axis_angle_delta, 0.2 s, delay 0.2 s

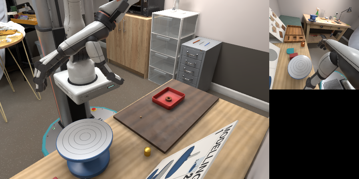R 529 -224 984, 31 -20 -93, -50 -87 2, 136, tips 21 -43 155, 30 176 156, 6 177 157, -18 177 152, -42 172 125. Camera 961 -417 1273, -62 57 -54, 67 74 1

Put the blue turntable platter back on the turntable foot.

done
